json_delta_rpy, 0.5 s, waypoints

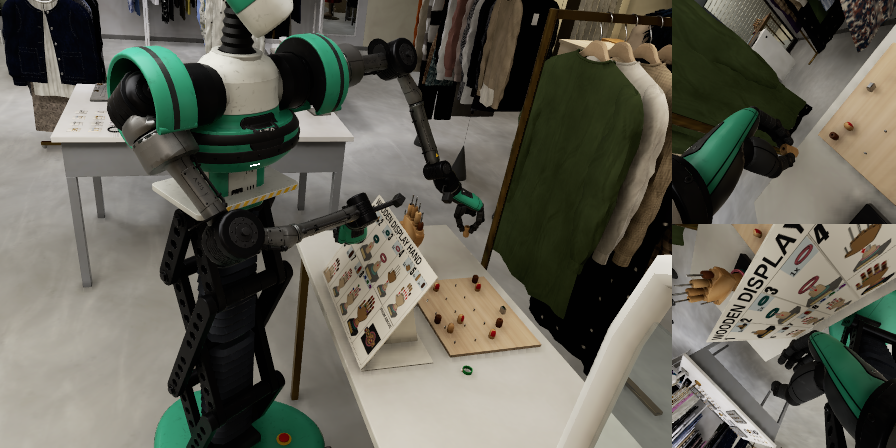R 99 292 260, -88 46 -12, 22 18 -96, 28, tips 15 25 124, 21 69 125, 4 68 125, -12 69 122, -28 71 109. L 262 671 172, 0 19 -98, -75 -65 -12, 11, tips 15 -32 124, 23 -57 125, 7 -59 125, -10 -43 56, -22 -42 51. Base. Camera 909 -697 937, -57 67 -48, 72 69 10

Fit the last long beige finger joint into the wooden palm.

{"right": {"position": {"x": -0.1, "y": -0.3, "z": -0.1}, "thumb": {"thumb_x": 0.0, "thumb_y": -0.2, "thumb_z": 0.0}, "middle": {"middle_x": 0.0, "middle_y": 0.2, "middle_z": 0.4}, "ring": {"ring_x": 0.0, "ring_y": -0.1, "ring_z": 0.0}, "little": {"little_x": 0.1, "little_y": 0.4, "little_z": 0.0}}, "left": {"position": {"x": -106.3, "y": 11.0, "z": 61.5}, "rotation": {"roll": 0.1, "pitch": 1.5, "yaw": 2.1}, "grip": 0.00, "thumb": {"thumb_x": 0.2, "thumb_y": -10.0, "thumb_z": -3.0}, "index": {"index_x": -0.9, "index_y": 3.7, "index_z": -1.5}, "middle": {"middle_x": -0.3, "middle_y": 5.7, "middle_z": -2.6}, "ring": {"ring_x": -0.3, "ring_y": 0.2, "ring_z": 0.1}, "little": {"little_x": 0.4, "little_y": 0.0, "little_z": 0.0}}}
